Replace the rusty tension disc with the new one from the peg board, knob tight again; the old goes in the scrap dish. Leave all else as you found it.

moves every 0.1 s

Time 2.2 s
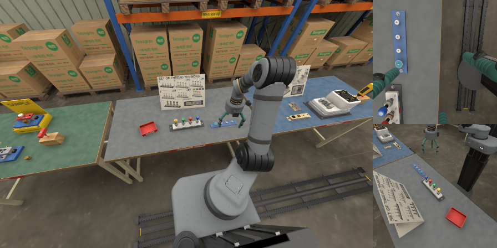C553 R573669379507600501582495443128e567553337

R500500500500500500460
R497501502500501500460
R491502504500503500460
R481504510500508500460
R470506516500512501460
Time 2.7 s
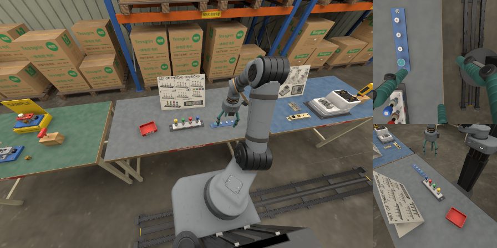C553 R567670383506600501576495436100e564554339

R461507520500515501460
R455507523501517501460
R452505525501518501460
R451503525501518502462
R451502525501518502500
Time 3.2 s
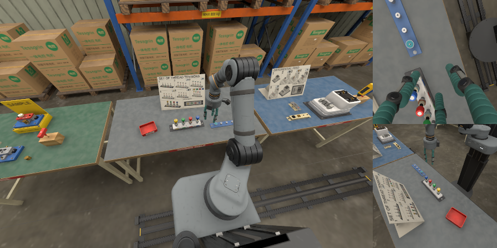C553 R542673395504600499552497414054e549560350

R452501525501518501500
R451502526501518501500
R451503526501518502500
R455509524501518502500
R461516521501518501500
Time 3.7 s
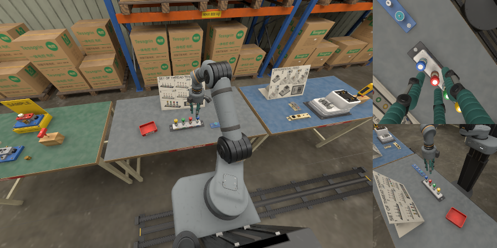C553 R516675408502600498519498402039e532569361

R471520515502517501500
R483520509502515501500
R494516504502512502500
R499511502501508502500
R500507501501504501500
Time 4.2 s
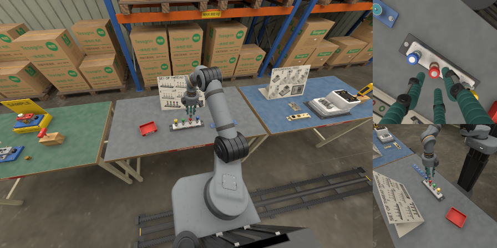C553 R510684412500600499497499400039e526577366

hold
hold
R500499499500500500500
hold
hold
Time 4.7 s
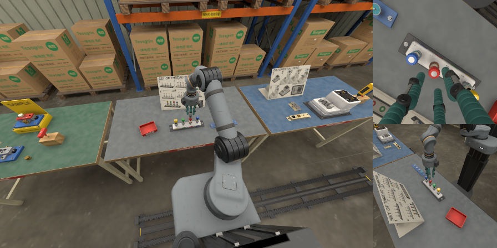C553 R509684412500600500496500400039e525577366

R500503500500505500500
R500507501500512500500
R501512501500517500500
R500517502500518500500
R500519501500518500500
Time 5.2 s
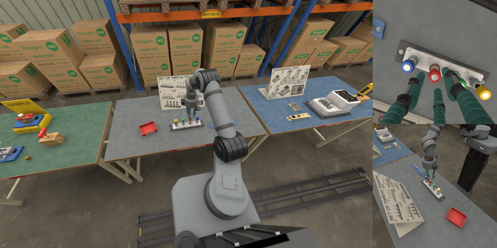C553 R509690412500600500470500404039e525580368

R500518501500518500500
R501514500500518500500
R500510500501519500500
R500505500501527500500
R500502500500541500500
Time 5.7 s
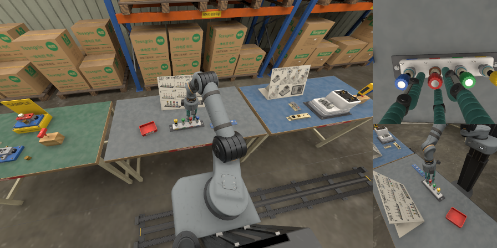C553 R510696412500600500432500427039e524584370

R500500500500550500500
R499500500500552500500
R500500500500552500500
R500500500500552500500
R500500500500552500500
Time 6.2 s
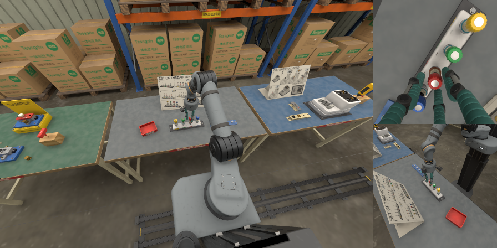C553 R510696412500600499401500516039e523584370

R500500500500552500500
R500500500500553499500
R500500500500553499500
R500500500500552499500e499499499
R500500500501552500500
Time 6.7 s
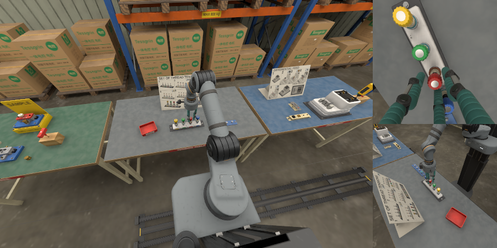C553 R510696412500600499451501587039e521583371

R501500500501553500500
R500500500500552500500
R499500500500538500500
R500500500500517500500
hold
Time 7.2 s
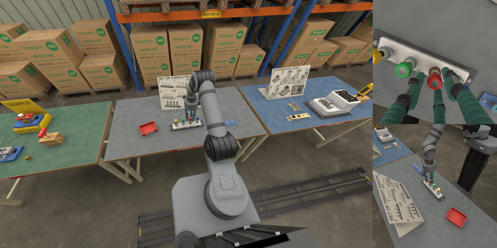C553 R510696412500600500523500597039e520582371

hold
R500500500500500499483
hold
R499500500500500500500
hold
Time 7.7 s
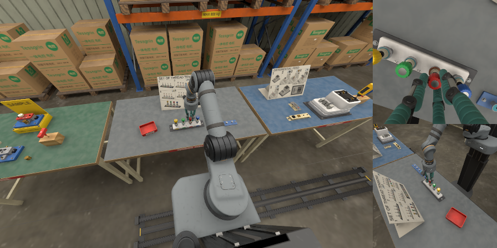C553 R510696412500600500523500597027e520582371

R500500500500496500500
R500500500500478500500
R500500500500458500495
R500500500500449500500
R500500500500448500500
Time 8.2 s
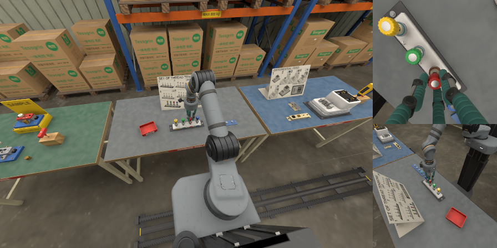C553 R509696412500600500462500593027e521583370

R500500500500448500500
R500500500500448500500
R500500500500447500500
R500500500500448500500
R500500500500448500500
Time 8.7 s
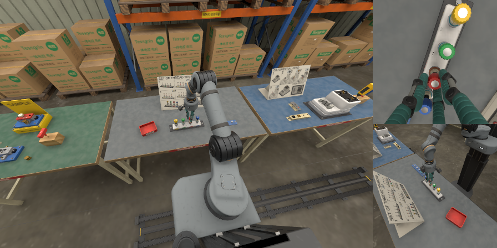C553 R510696412500600500402500520027e522583370

R500500500500448500500
R500500500500448500500
R500500500500447500500
R500500500500448500500
R500500500500448500500
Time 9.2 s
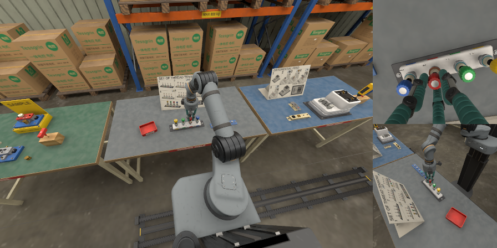C553 R510696412500600500430500429027e523584370

R500500500500448500500
R500500500500448500500
R500500500500448500500
R500500500500448500500
R500500500500448500500
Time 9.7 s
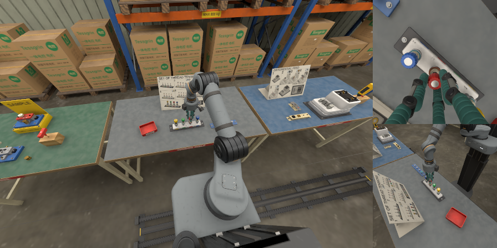C553 R510696412500600500521500402027e524585369

R500500500500448500500
R500500500500448500500
R500500500500447500500
R500500500500447500500
R500500500500451500500
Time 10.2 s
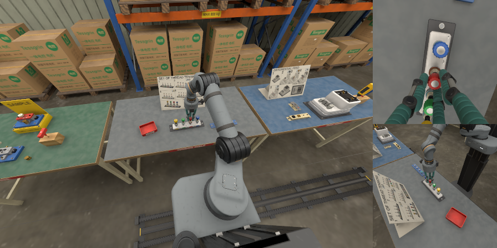C553 R510696412500600500593500463027e525585369

R500500500500469500500
hold
hold
hold
R500500500500500500510
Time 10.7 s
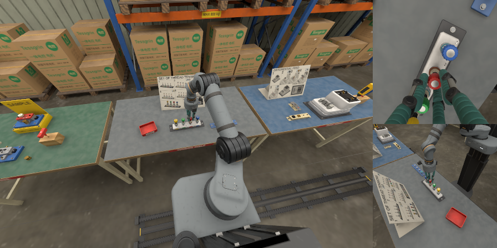C553 R510696412500600500598500480027e526586369

R500500500500504500508
R501500500500523499500e501501498
R501500500500544499500
R500500500500553500500
R499500500500555500500
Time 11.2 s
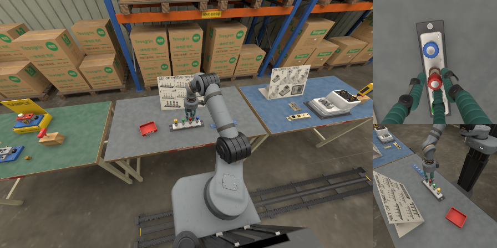C553 R509696412500600500566500425035e525586369

R500500500500555500500
R500500500500555500500
R500499500500555500500
R500500500500555500500
R500500500500555500500
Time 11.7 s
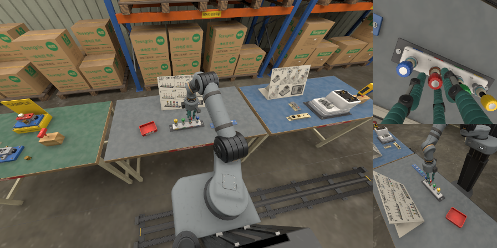C553 R510696412500600500479500402035e524585370

R500500500500555500500
R500500500500555500500
R500500500500555500500
R500500500500555500500
R500500500500555500500
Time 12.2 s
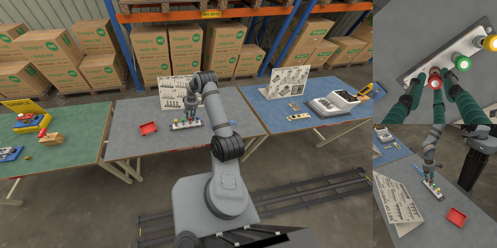C553 R510696412500600500402500479035e523584370

R500500500500555500500
R500500500500555499500
R500500500500555499500
R500500500500555500500e500498499
R500500500501555500500
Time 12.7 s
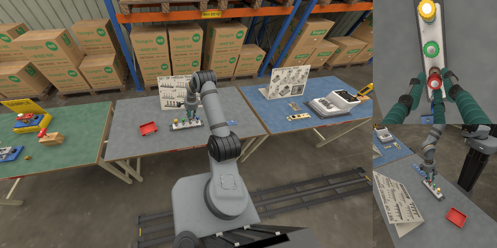C553 R510696412500600500433500574035e522583370

R500500500500555500500
R499500500500555500500
R499500500500555499500
R500500500500555499500
R501500500500555500500
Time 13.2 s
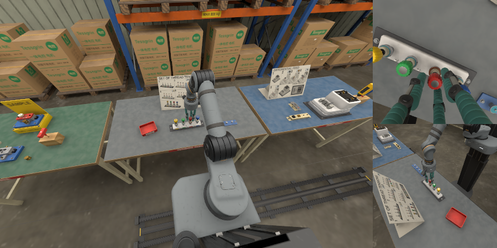C553 R510696412500600500530500595035e520582371

R501500500500555500500
R500500500500555500500
R499500500500555499500
R499500500500551499487
R500500500500532500500
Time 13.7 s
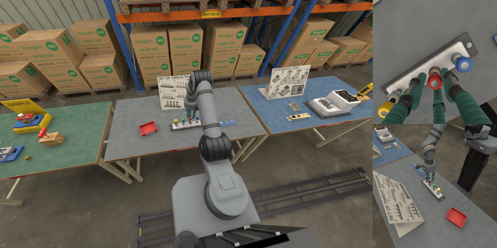C553 R510696412500600500596500529032e518582370

R501500500500507500500
R500500500500478500500
R500499500500456500500
R500499500500447500500
R500499500500445500494e507500500
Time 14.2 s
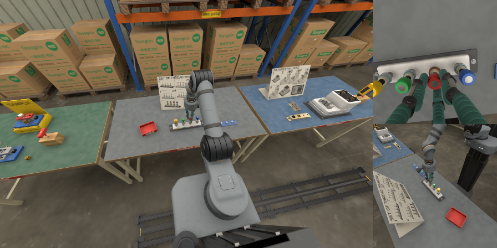C553 R510696412500600500562500579027e519582370

R500499500500445500500
R500499500500445500500
R500499500500445500500
R500499500500445500500
R500499500500445500500
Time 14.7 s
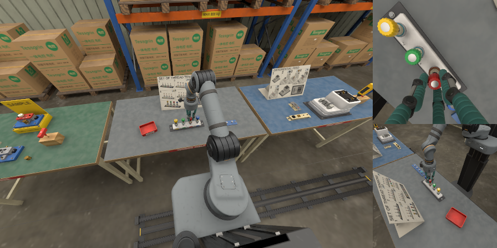C553 R510696412500600500464500593027e521583370

R501500500500445500500
R501499500500445500500
R501499500499445500500
R501499500499445500500
R501499500500445500500
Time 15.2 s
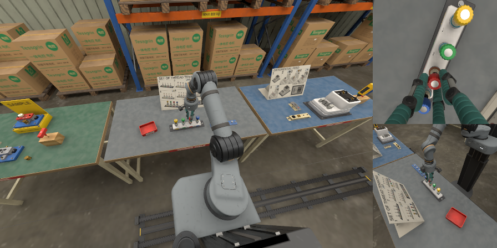C553 R510696412500600500401500515027e523583370

R501500500500445500500
R501500500500445500500
R501500500500445500500
R501500500500445500500
R501499500500445500500
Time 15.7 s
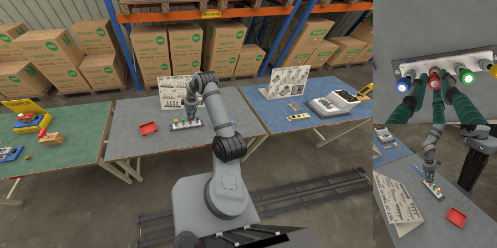C553 R510696412500600500437500422027e524584370

R500499500500445500500
R500500500500445500500
R500500500500445500500
R500500500500445500500
R500500500500445500500
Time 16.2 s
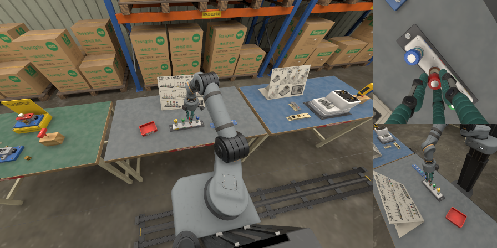C553 R510696412500600500535500406027e525585369

R500500500500444500500
R500499500500445500500
R500500500500445500500
R500500500500449500500
R500500500500468500500
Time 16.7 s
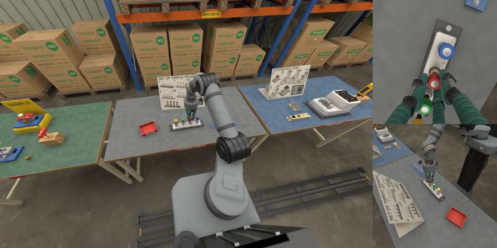C553 R510696412500600500597500476027e525586369

R500500500500489500500
hold
hold
R500500500500500500510
R500500500500504500508
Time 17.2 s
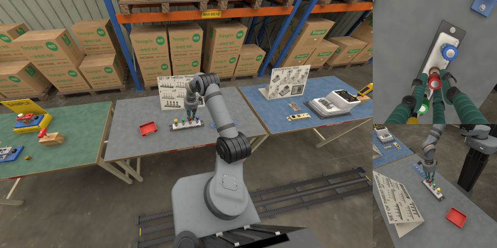C553 R510696412500600500598500480031e525586369

R500500500500523500500
R500500500500544500500
R500500500500553500500e502500498
R500500500500555500500
R501500500500555500500
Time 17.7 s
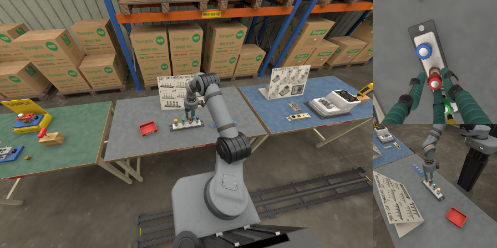C553 R510696412500600500549500413035e525586369

R500500500500555500500
R499500500500555500500
R499500500500556500500
R500500500500556500500
R500500500500555500500
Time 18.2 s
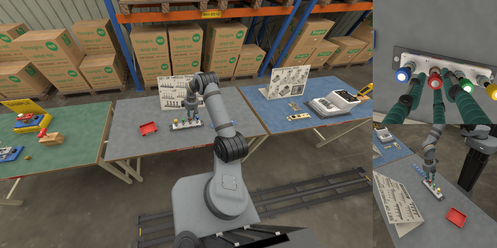C553 R510696412500600500449500414035e524585370

R500500500500554500500
R500500500500555500500
R500500500500555500500
R500499500500555500500
R500499500500555499500
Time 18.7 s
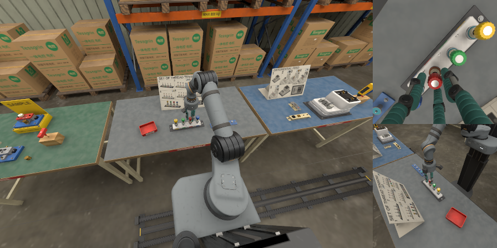C553 R510696412500600500400500500035e523584370

R500500500500555499500
R500501500500555500500
R500500500501555500500
R500500500501555500500
R499500500500555500500
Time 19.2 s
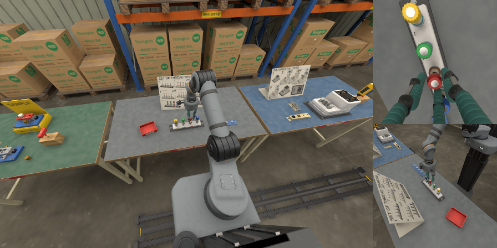C553 R510696412500600500450500586035e522582370

R500500500500555500500
R500500500500555499500
R500500500500555499500
R500500500500555500500e500500500
R500500500500555500500
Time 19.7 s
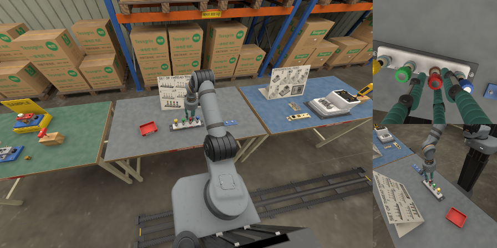C553 R510696412500600500539500592035e520582370

R501500500500555500500
R500500500500555500500
R499500500500551500487
R500499500500532499500
R500499500500507499500
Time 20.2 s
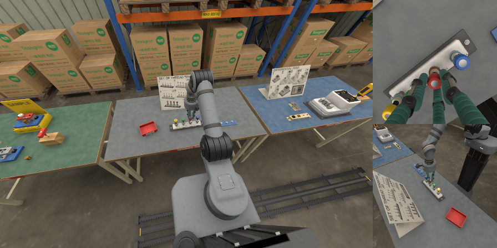C553 R510696412500600500597500526028e519582370

R500500500500478500500
R500500500500456500500
R500500500500447500493
R500500500500445500504
R500500500500445500500
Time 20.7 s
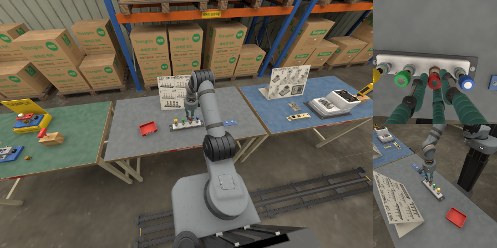C553 R510696412500600500553500585027e520582370

R500500500500445500500
R500500500500445500500
R500500500500445501500
R500500500500444501500
R500500500500445500500
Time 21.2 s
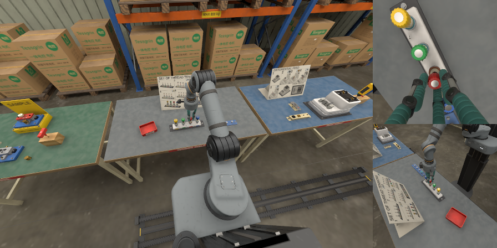C553 R510696412500600500454500589027e521582370

R500500500500445500500
R500500500500445500500
R500500500500445500500
R500500500499445500500
R500500500499446500500
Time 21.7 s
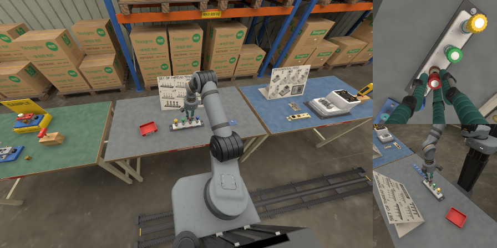C553 R510696412500600500400500494027e522583370

R500500500500445500500
R500500500500445500500
R500500500499445500500
R500500500499445500500
R500500500500445500500
